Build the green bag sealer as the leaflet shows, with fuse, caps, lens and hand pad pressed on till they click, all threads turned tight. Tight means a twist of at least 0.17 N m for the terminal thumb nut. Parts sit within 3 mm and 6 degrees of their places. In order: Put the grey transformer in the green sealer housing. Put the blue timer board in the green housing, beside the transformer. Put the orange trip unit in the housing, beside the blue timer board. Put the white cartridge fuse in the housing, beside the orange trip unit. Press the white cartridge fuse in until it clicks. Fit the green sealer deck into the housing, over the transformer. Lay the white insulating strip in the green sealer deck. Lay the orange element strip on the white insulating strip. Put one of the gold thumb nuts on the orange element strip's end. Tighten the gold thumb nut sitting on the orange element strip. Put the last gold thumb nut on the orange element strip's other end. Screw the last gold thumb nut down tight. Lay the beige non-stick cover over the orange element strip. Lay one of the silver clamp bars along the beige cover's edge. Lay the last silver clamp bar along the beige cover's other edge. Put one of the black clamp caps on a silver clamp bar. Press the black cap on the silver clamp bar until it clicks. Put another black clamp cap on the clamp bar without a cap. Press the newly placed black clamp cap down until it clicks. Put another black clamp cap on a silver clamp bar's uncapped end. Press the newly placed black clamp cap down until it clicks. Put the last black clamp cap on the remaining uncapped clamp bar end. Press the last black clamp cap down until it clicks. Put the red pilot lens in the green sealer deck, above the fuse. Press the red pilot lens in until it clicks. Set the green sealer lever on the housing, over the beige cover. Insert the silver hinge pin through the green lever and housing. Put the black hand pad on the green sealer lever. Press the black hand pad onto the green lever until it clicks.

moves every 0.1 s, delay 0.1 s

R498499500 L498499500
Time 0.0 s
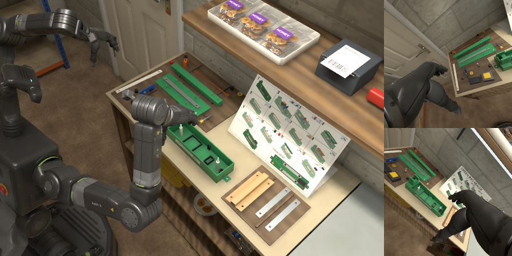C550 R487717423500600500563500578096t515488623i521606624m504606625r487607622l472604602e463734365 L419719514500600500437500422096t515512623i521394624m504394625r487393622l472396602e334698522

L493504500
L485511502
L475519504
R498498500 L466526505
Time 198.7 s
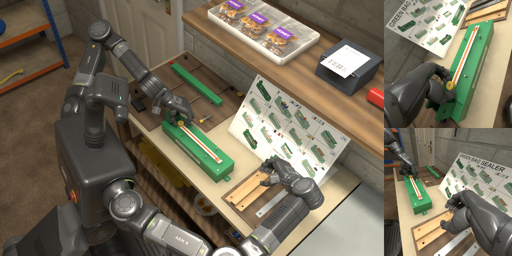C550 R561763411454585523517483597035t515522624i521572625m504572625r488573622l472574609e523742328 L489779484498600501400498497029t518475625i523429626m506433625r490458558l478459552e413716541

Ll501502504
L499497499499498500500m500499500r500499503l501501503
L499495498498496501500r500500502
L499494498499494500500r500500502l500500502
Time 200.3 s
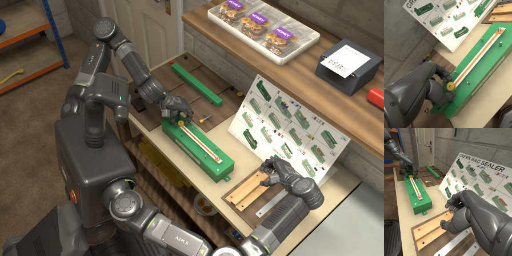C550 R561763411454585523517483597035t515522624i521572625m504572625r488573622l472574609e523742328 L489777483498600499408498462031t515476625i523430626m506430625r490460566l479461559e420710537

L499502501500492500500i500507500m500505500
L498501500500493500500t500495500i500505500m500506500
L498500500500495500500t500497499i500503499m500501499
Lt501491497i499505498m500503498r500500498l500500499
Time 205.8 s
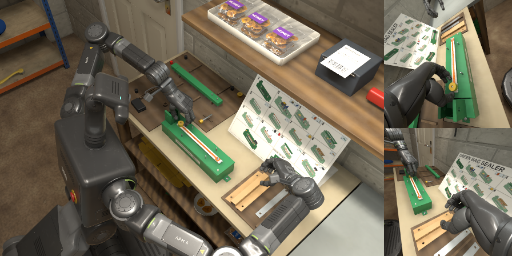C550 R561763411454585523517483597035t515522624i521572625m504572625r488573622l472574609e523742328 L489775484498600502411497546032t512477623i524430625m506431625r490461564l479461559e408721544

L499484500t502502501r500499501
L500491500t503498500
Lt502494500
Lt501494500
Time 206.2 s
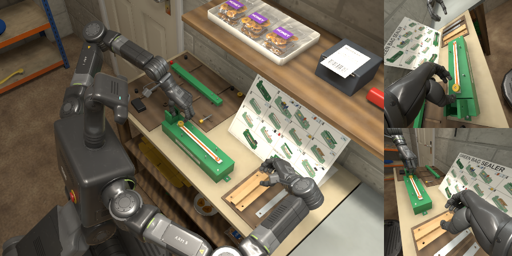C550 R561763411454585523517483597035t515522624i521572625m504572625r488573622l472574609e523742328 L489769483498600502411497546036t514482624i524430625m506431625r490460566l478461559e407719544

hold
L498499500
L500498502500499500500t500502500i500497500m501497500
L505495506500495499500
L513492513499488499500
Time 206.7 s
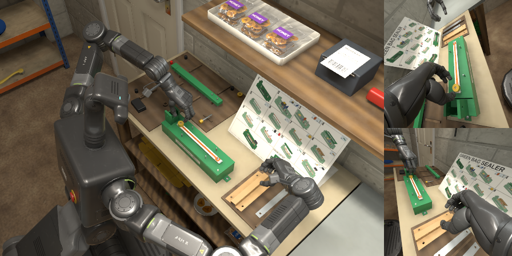C550 R561763411454585523517483597035t515522624i521572625m504572625r488573622l472574609e523742328 L489769483498600502411497546031t515477625i524430625m506430625r490460566l478461559e407719544

L524489523498478499500e506490495
L534488532498470498500e511487493
L543490539498463497500e518486491
L546493542498461497500e525487489
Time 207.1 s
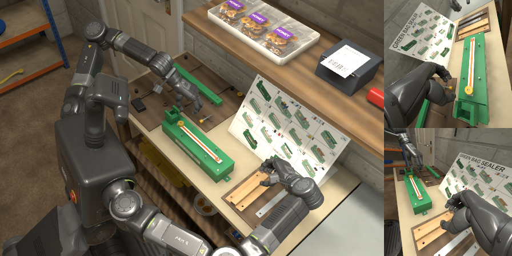C550 R561763411454585523517483597035t515522624i521572625m504572625r488573622l472574609e524742328 L496766490499600499403499526036t515479624i524427625m507428625r490460566l478461559e410716542

L547497544498460498500e532489487
L548498544498460497500e538491484
L549499545498459497500e542493481
L548500544498459497500e546497478
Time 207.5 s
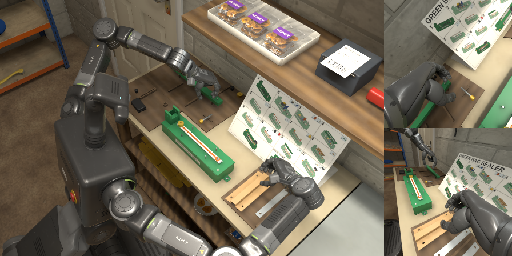C550 R561763411454586523517483597035t515522624i521572625m504572625r488573622l472574609e523742328 L518764509503600496406502466037t515479624i524427625m507428625r490460566l478461559e421711537

L547501543498459497500e551502474
L546503542498460497500e553505469
L542508539498462497500
L538512535498465498500
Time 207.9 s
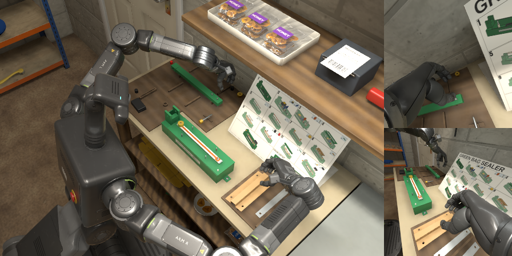C550 R561763411454586523517483597035t515522624i521572625m504572625r488573622l472574609e523742328 L535765524508600496434502425037t515479624i524427625m507428625r490460566l478461559e440711527

L531520529499469498500
L524526522499473498500
L518531517499478498500
L511535511500485499500
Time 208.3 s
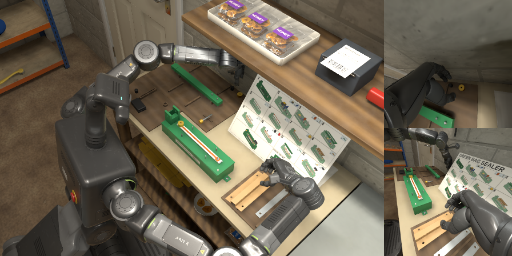C550 R561763411454586523517483597035t515522624i521572625m504572625r488573622l472574609e523742328 L552772538512599498478501402037t515479624i524427625m507428625r490460566l478461559e459722514

L505537505500493499500
L500530502
L499521502500500500500
L499512502
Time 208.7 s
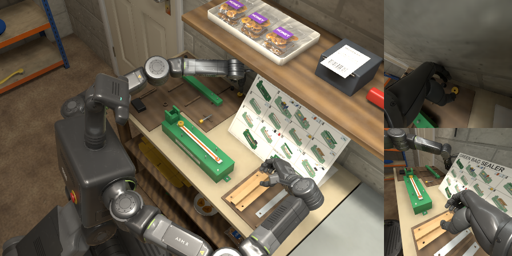C550 R561763411454586523517483597035t515522624i521572625m504572625r488573622l472574609e523742328 L555785541514599499492500400036t515479624i523429625m507428625r490460566l478461559e466733508

L499505501i501497500
hold
Li502496501
hold
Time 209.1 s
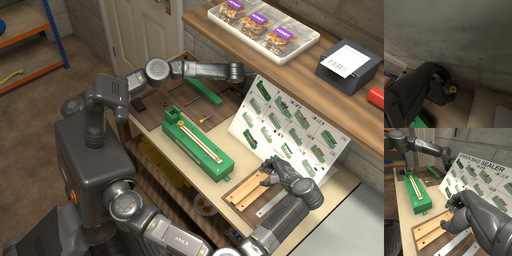C550 R561763411454585523517483597035t515522624i521572625m504572625r488573622l472574609e523742328 L555788541514599500493501400036t515479624i523429625m507428625r490460566l478461559e467734508

hold
Li502497500
L499501501
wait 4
L498506501
L497511501498502502500
L496516501497502502500i502497499e501506500
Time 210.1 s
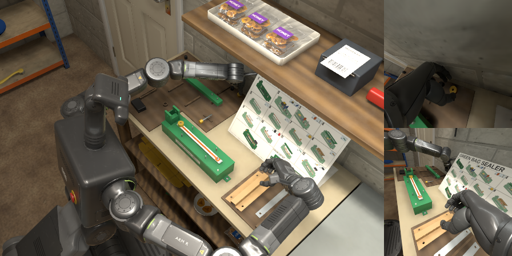C550 R561763411454585523517483597035t515522624i521572625m504572625r488573622l472574609e524742328 L555789541515599501493502400036t515479624i524428626m507428625r490460566l478461559e467734508

L496515501
L497512501
L498509501i501496500
L499505501
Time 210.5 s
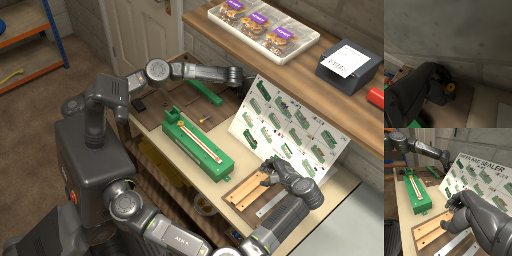C550 R561763411454585523517483597035t515522624i521572625m504572625r488573622l472574609e523742328 L554794541514599499492500400037t515479624i525427625m507428625r490460566l478461559e466736509

L499504501t500497500i500499501m500502501
Lt500495500i499503501m500504501
Lt500495500
Lt500495500i500505500m500504501
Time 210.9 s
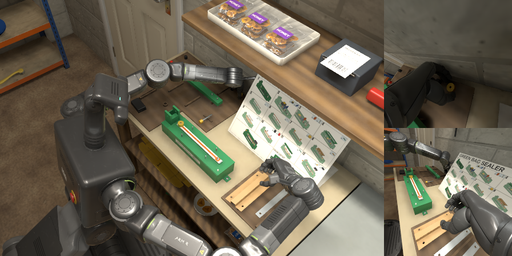C550 R561763411454585523517483597035t515522624i521572625m504572625r488573622l472574609e524742328 L554795541514599499492501400033t515477624i524428625m507430625r490460566l478461559e467737509

Lt500495500i500506500m500504501
L498504497t500495500i500506500m500504501
Lt500495500i500506500m500505500
Lt500498500
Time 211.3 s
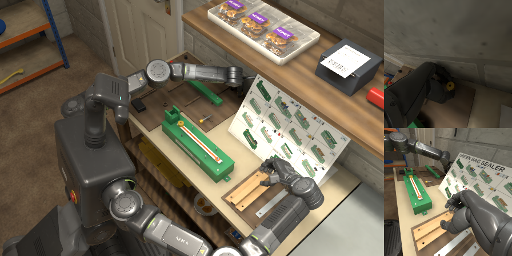C550 R561763411453585523517483597035t515522624i521572625m504572625r488573622l472574609e523742328 L554795542513599499492500400022t515471625i524435626m507433625r490460566l478461559e467737509

Lt500501500i500501500m499506500
hold
Lm500505500
Lm500506500
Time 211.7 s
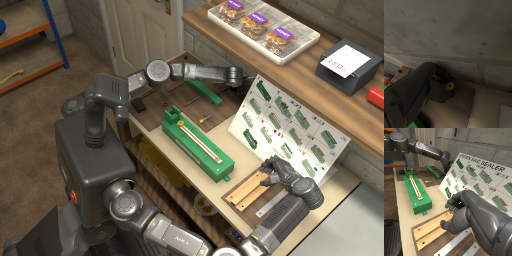C550 R561763411454585523517483597035t515522624i521572625m504572625r488573622l472574609e523742328 L554795542513599499492500400021t514472625i524436626m506435625r490460566l478461559e467737509

hold
Lm500505500
Li500500499m500506499
hold
Lt501494499i500504499m499502499
Lt501488497i499506499m499504498r500500499l501500499
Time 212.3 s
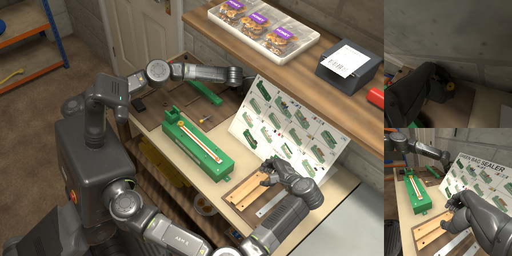C550 R561763411454585523517483597035t515522624i521572625m504572625r488573622l472574609e523742328 L554795542513599499492500400020t514473625i524436625m507438625r490460566l478461559e467737509

Lt502484495i499508498m499506497r500500497l501500497
Lt502485496i498509498
Lm500506498r500500497
Lr500500497l501500498
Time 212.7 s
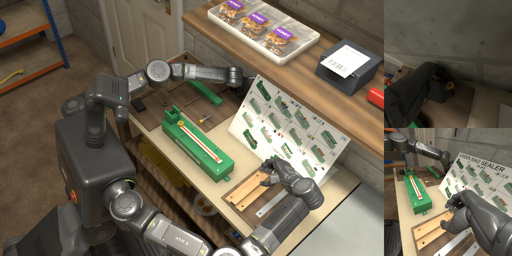C550 R561763411454585523517483597035t515522624i521572625m504572625r488573622l472574609e523742328 L554795542513599499492500400016t515469624i524437626m506439624r490460563l479461557e467737509

Ll501500498
Lr500500497l500500498
Li499510497l500500498
Lr500499497l500500498
L498498498
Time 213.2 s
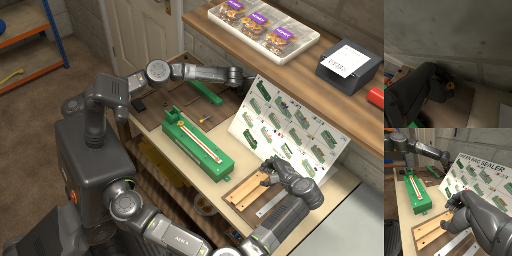C550 R561763411454585523517483597035t515522624i521572625m504572625r488573622l472574609e523742328 L554795542513599499492500400016t515470624i524437626m507439624r490460560l479460554e467737509

L498489498m499506499l500499498
L498474498
L497459499r499499499
L496451494499501500500
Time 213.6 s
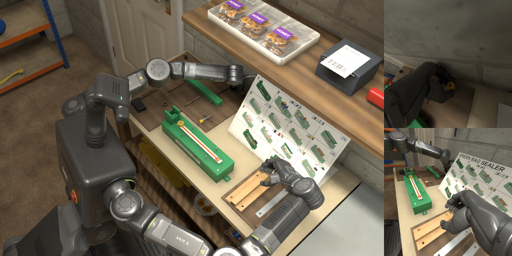C550 R561763411453585523517483597035t515522624i521572625m504572625r488573622l472574609e523742328 L554791541513599498491499400016t514470624i525438626m506440625r490459557l479460552e466734509

L494450486499503500500e494472498
L491454474500505500500i497510497m500504498r500499499l500499499e489466501
L486457461500507500500e482461504
L482464448500509500500e483465504
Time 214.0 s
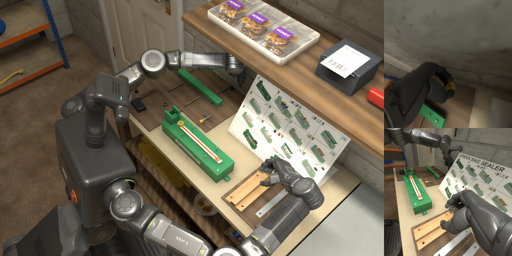C550 R561763411454585523517483597035t515522624i521572625m504572625r488573622l472574609e523742328 L553772536513599497488499401016t514470624i525438626m506440625r490458557l478459551e463723509

L480476440500510500500e484472503
L479487435500510500500e488477499
L479495434499510500500e492482496
L479499433499510501500e498486491
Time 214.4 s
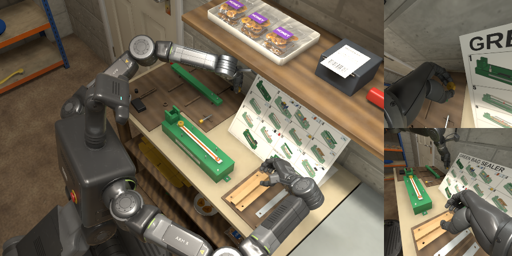C550 R561763411454585523517483597035t515522624i521572625m504572625r488573622l472574609e523742328 L547762516513599496477499403016t514470624i524438626m506440625r490458556l478458551e455709511

L479499433499509501500e500487487
L479499433499509500500e504488483
L479500434499509500500e505490482
L479500433500510500500e507491478
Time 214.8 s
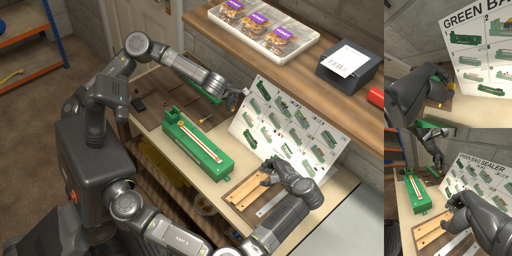C550 R561763411453585523517483597035t515522624i521572625m504572625r488573622l472574609e523742328 L538761489512599494464499407016t514470624i524438626m506440625r490458556l478458551e454703506

L479504434500510501500e510494475
L480509436500510501500t501486496m500503499r500499500e514500474
L482516441499509500500e520517484
L484522451499508500500e526533490
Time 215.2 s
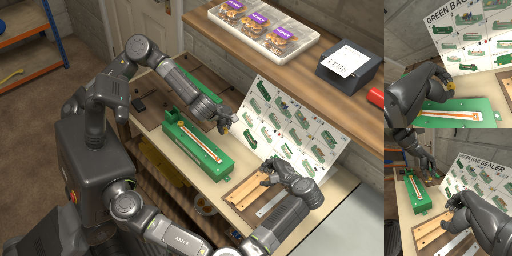C550 R561763411454585523517483597035t515522624i521572625m504572625r488573622l472574609e523742328 L529763459511599493451499413016t514470624i524438626m506440625r490458556l478458551e458700497

L487523463499506500500e525539495
L492520477499504500500e519533496
L495517489t502488497m501503499e512524499
L498512498t502491497i499508497m501502499e507516499
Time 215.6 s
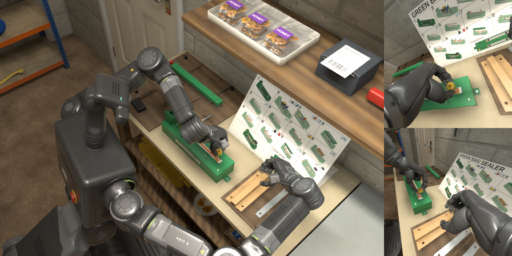C550 R561763411453585523517483597035t515522624i521572625m504572625r488573622l472574609e524742328 L525772443510599491443499418016t513470624i524438626m506440625r490457556l478458551e467713494

L498507500e504508499
L499502501e502503498
Lt503490498m500502500e502504499
hold
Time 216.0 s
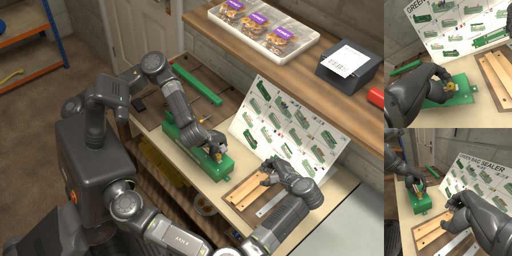C550 R561763411453585523517483597035t515522624i521572625m504572625r488573622l472574609e524742328 L524776442510599491443498418016t513471624i524438625m507440625r490457556l478458551e468717495

hold
L498499500
hold
hold
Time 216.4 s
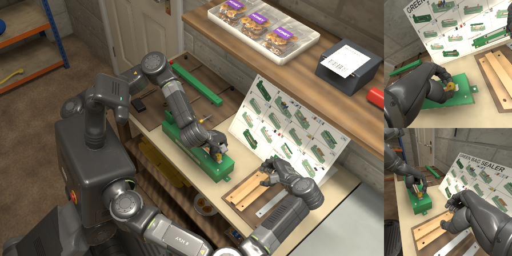C550 R561763411454585523517483597035t515522624i521572625m504572625r488573622l472574609e523742328 L524776442510599491443498418016t513471624i524438625m507440626r490457556l478458551e468718495

hold
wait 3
L498499501501500499500
L497500501
L497500501501500499500
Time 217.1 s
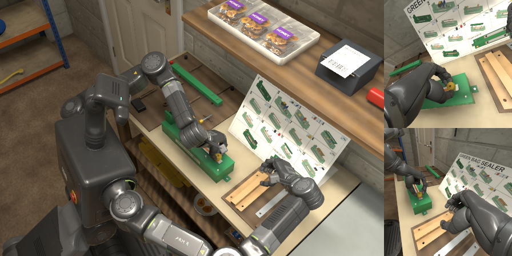C550 R561763411454585523517483597035t515522624i521572625m504572625r488573622l472574609e523742328 L524776442511599492443499418016t513471624i524438625m507440626r490457556l478458551e468717495

L498500501
L499501501
L499501501t504490498
hold
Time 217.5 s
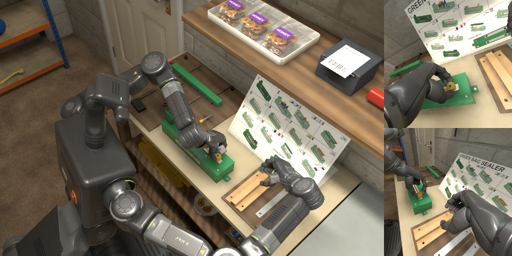C550 R561763411454585523517483597035t515522624i521572625m504572625r488573622l472574609e523742328 L524777442511599492443500418016t514471624i524438625m507440626r490457556l478458551e468718495

L498500501
hold
L499501500e503507499
L499501500e504511500
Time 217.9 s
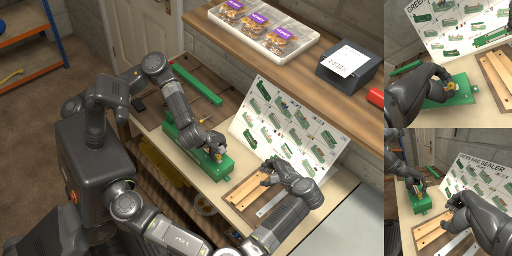C550 R561763411454585523517483597035t515522624i521572625m504572625r488573622l472574609e523742328 L524777442511599492443500418016t515471625i524438625m507440626r490457556l478458551e468718495

L499502500e504511500
Lt501489497m500500499e503509500
hold
L499499500t501487496i498509497m500502499
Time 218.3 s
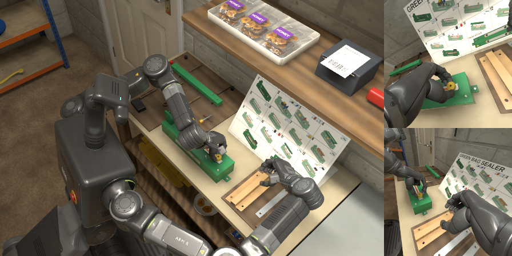C550 R561763411454585523517483597035t515522624i521572625m504572625r488573622l472574609e523742328 L524778442511599492443500418016t515471625i524438625m507440625r490457556l478458551e469721496

hold
L499499501
hold
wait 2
L500499500505511506500t502489498i499508498m499500500
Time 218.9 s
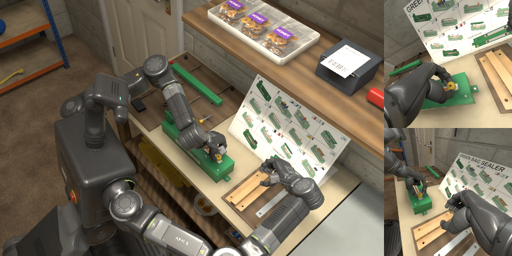C550 R561763411454585523517483597035t515522624i521572625m504572625r488573622l472574609e523742328 L524778442511599492443500418016t515470624i524438625m507440625r490457556l478458551e469722496

L501499500509525511500e498494500
L501499499508543508500t501488497i498509497m500501500e493505520
L500500500504555503500t501487496i498510497m500502499
L499500501501562500500t502485496i498511497m500503499
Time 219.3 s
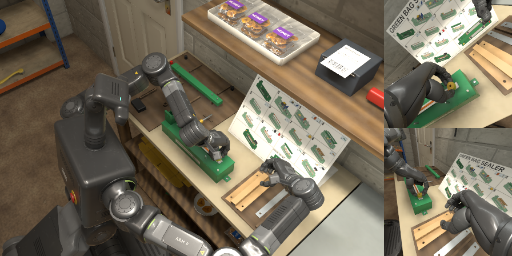C550 R561763411454585523517483597035t515522624i521572625m504572625r488573622l472574609e523742328 L524778442499600500415499448016t514470625i524438625m506440625r490457556l478458551e468721498

L498500501500563500500t502485495i498511496
L498500500499558500500m500503499
L498501500499553500500t501486496i498512496
L498500500499551500500
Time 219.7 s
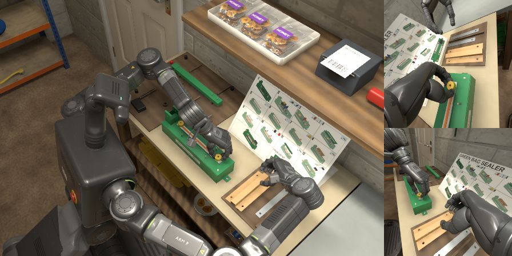C550 R561763411454586523517483597035t515522624i521572625m504572625r488573622l472574609e523742328 L525778442499600501404499528015t515469624i523437625m506440625r490457556l478458551e461730515

L498500500500550500500
L498501500499549500500e504520498
L498501500499549500500
L497500500500550500500
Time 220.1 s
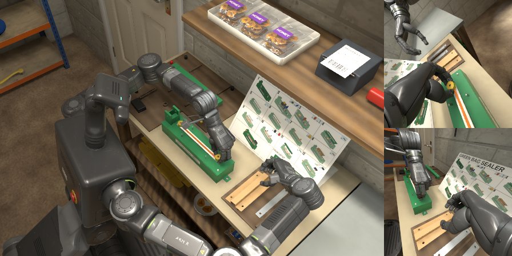C550 R561763411454585523517483597035t515522624i521572625m504572625r488573622l472574609e523742328 L525778442500600501443499582015t514469624i524437625m506439625r490457556l478458551e459739519

L497501500500553501500
L497501501500558501500e527510459
L497501501500561501500e528490450
L496501501500563501500e527471440
